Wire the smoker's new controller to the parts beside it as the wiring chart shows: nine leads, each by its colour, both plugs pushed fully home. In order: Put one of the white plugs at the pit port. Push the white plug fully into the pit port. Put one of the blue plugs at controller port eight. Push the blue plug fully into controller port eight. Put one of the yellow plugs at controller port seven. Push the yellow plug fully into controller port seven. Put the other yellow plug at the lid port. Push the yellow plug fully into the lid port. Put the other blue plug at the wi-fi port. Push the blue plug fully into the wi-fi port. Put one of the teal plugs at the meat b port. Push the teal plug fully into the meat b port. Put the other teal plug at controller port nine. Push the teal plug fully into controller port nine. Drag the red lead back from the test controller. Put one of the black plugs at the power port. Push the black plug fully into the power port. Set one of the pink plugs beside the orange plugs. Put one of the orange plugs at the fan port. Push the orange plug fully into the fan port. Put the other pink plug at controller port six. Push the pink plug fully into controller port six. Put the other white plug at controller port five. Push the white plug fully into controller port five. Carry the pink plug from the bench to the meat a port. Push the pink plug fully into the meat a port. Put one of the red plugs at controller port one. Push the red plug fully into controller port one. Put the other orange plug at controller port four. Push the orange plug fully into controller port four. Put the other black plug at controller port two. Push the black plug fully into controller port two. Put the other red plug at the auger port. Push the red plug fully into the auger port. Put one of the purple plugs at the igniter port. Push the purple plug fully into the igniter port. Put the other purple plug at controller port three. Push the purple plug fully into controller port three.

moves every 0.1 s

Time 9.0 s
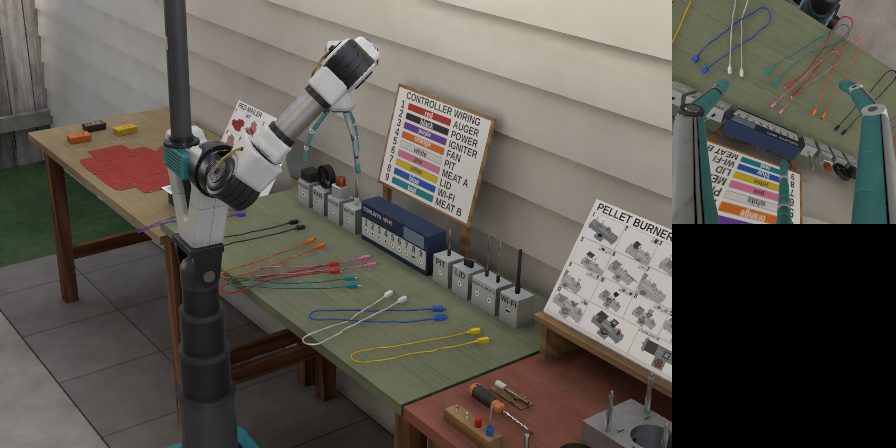C524 R501754918500600500450500586175t500404700i583548700m417548700e505664830

R498499500t500502500i498499500m502499500
Rt500507500i493496501m507496501
Rt500525505i477487506m523487506
Rt500529506i475486506m525486506
Rt500529504i475485504m525485504
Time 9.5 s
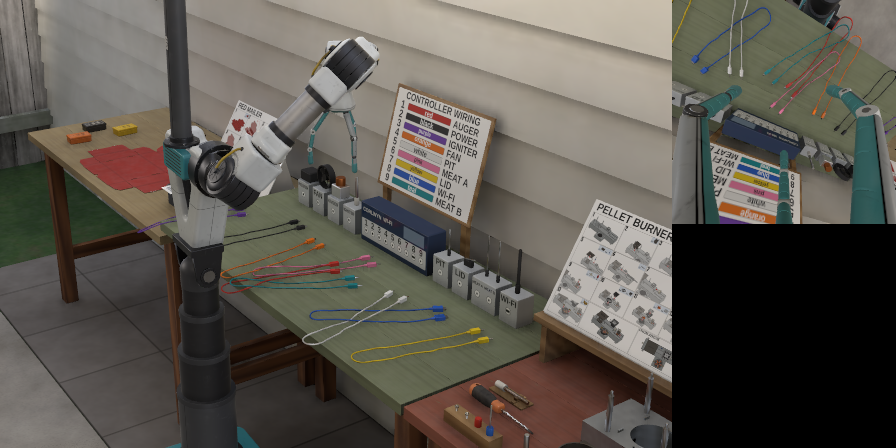C524 R501754918500600500450500586133t500427704i563536705m437536705e505664830

Rt500529502i475485502m525485502
Rt500529500i475485500m525485500
Rt500529498i475486498m525486498
Rt500528496i482490497m518490497
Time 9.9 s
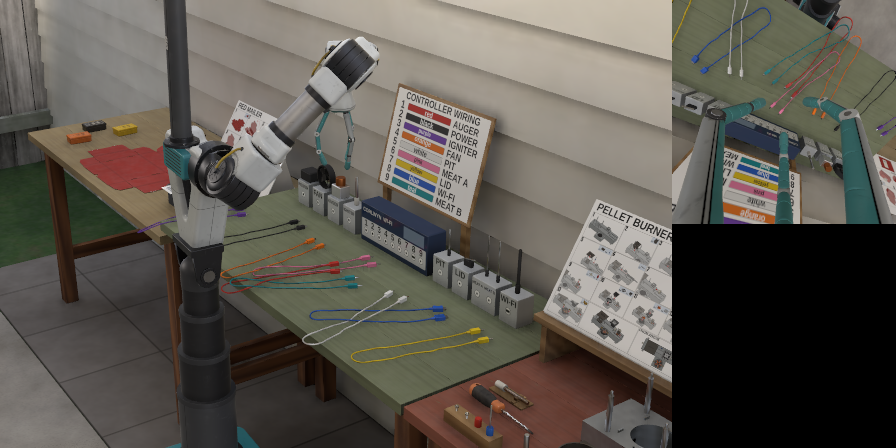C524 R501754918500600500450500586058t500465705i531518706m469518706e505664830

Rt500528494i487493496m513493496
Rt500527492i491495496m509495496
Rt500526490i494496496m506496496
Rt500525489
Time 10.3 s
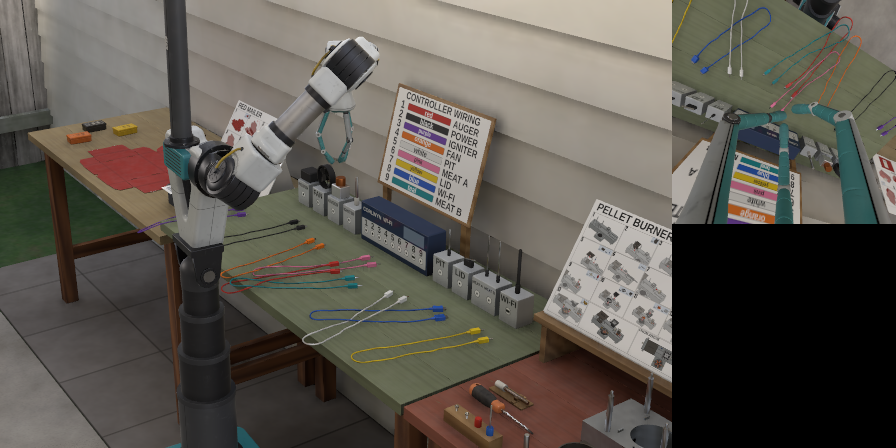C524 R501754918500600500450500586014t500502695i517510700m483510700e505664830

Rt500524487
Rt500523485
Rt500522484
Rt500520482
